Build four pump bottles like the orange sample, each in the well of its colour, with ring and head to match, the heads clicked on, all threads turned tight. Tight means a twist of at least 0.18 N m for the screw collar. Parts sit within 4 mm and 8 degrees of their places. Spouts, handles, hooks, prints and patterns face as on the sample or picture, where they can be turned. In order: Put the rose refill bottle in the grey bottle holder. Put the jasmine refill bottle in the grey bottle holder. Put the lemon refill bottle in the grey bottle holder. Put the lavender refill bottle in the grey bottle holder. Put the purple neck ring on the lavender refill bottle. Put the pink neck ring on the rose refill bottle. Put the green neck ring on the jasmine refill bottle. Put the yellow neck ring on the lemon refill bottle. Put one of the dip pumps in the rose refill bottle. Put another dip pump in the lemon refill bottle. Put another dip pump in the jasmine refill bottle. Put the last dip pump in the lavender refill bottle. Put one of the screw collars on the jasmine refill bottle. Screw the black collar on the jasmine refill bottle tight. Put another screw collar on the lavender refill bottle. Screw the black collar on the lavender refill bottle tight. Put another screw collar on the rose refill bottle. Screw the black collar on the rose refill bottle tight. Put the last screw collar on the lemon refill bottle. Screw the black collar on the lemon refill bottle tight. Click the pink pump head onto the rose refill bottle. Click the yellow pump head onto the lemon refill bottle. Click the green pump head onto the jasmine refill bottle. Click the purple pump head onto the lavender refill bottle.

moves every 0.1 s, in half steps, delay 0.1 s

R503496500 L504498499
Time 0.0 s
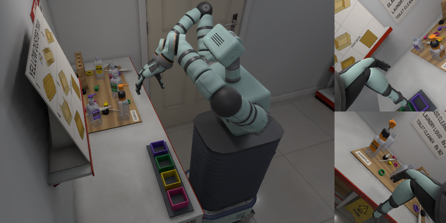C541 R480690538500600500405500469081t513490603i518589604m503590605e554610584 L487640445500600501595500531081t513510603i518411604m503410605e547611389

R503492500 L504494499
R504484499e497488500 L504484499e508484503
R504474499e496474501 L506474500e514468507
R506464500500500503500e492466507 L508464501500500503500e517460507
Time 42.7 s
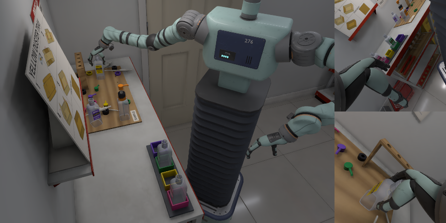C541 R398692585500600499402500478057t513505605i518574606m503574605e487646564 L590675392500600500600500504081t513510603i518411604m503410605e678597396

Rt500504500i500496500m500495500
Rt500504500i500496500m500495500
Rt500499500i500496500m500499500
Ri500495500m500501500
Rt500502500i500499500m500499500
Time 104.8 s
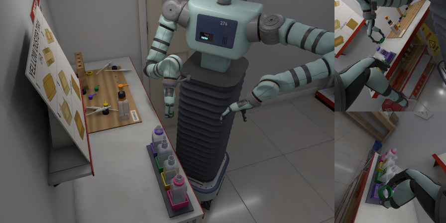C541 R507673445499600501484501401033t512514604i517560605m503559606e484666526 L574675439500600500600500504081t513510603i518411604m503410605e661597443

R486478398499504498500e481428424
R481482402497504500500e483426429
R476486409497504500500e487424440
R478494432496506498500e496442456
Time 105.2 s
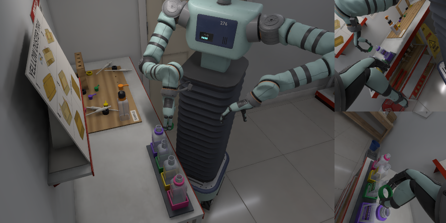C541 R505669422499600501482501402032t512514604i517560605m503559606e481650508 L574675439500600500600500504081t513510603i518411604m503410605e662597443

R480500456t502512498
R487502479497502500500
hold
hold
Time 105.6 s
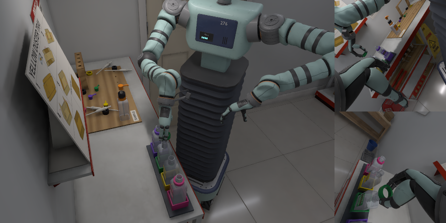C541 R502669410499600501479500402033t513514604i517560605m503559606e481641501 L574675438500600500600500504081t513510603i518411604m503410605e662597443

hold
hold
hold
R497498505
hold
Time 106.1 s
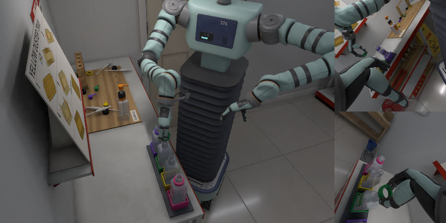C541 R502669410499600500479500402033t513514604i517560605m503559606e481641501 L574675439500600500600500504081t513510603i518411604m503410605e662597443

hold
hold
R498512504
R498526504500500503500
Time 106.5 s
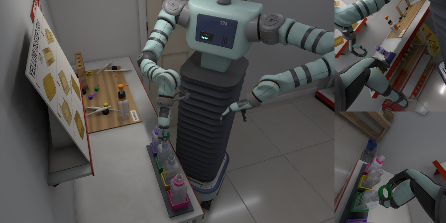C541 R502669410499600500479500402033t513514604i517560605m503559606e481642502 L574675439500600500600500504081t513510603i518411604m503410605e662597443

R498530504t500512498i500492499m500495498
R498532504
R498532504
R500530503
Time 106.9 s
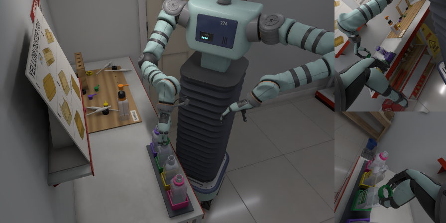C541 R501677411498600500479500402032t513514604i518560606m503559605e482644503 L574675439500600500600500504081t513510603i518411604m503410605e662597443

R500524503
R500516503
R500506503
hold
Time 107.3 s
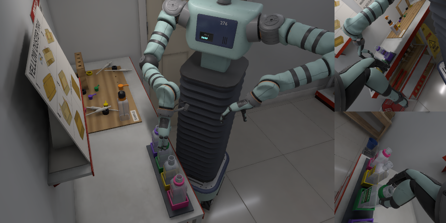C541 R501682411498600500479500402032t513514604i518559606m503559605e483646504 L574675439500600500600500504081t513510603i518411604m503410605e662597443

hold
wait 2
Rt500506499i500496499m500498499
Rt499500500i500499500m500499500
Rt500499500i500501500m500501500
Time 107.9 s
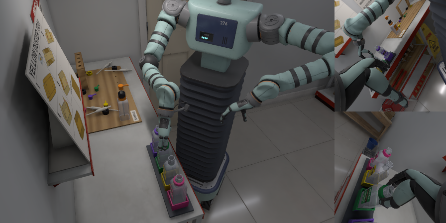C541 R501683411498600500479500402033t513514604i518560606m503559605e483646504 L574675439500600500600500504081t513510603i518411604m503410605e662597443

Rt500499500i500502500m500502500
Rt500499500i500503500m500503500
Rt500498500i500503500m500503500
Rt500495500i500507500m500507500
